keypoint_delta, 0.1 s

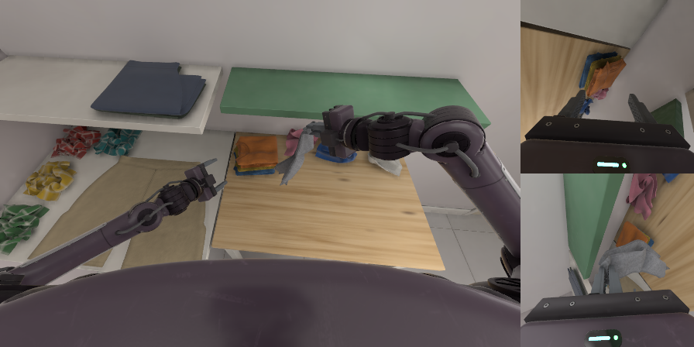R 143 381 381, -45 58 68, 32 82 -48, 6. L -152 587 369, 40 52 76, -37 -66 65, 80. Base. Head 0 58. Camera 757, 0 85 53, 100 0 0

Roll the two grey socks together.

R500500500499496502502504498 L503493499521492496495505498 B500500500
